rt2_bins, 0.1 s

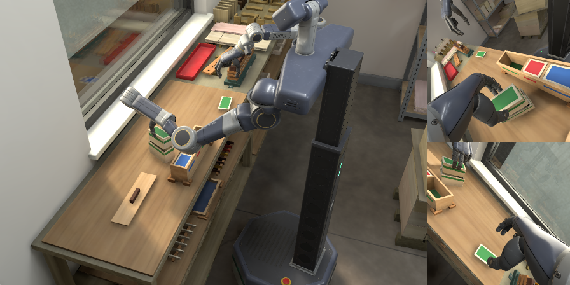R 443 -220 1030, 0 0 -100, 91 42 0, 63, tips 15 8 124, 23 86 125, 6 85 125, -10 40 66, -21 39 60. L 558 195 944, -1 7 -100, 31 95 6, 41, tips 16 -18 124, 24 -74 125, 7 -73 125, -10 -43 56, -22 -42 51. Base. Camera -362 1368 2117, 37 -67 -64, -88 -48 -2

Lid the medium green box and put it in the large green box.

0 128 128 128 128 128 128 88 128 128 128 128 128 128 128 128 128 128 128 128 128 128 128 128 127 127 128 131 126 186 128 128 128 128 128 128 128 128 128 128 128 128 128 128 128 128 128 128
